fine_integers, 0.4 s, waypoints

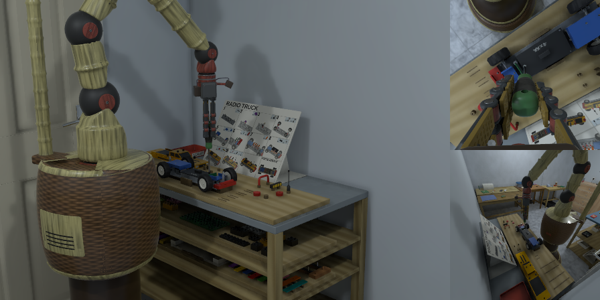R 389 -192 229, 0 -1 -100, 75 66 -1, 31. Camera -1469 -1260 697, 85 46 -25, 47 -88 -1
38937,-19188,22860,-13008,-28596,89,3080

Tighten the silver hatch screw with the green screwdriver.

38908,-19166,22623,-18878,-25088,94,47
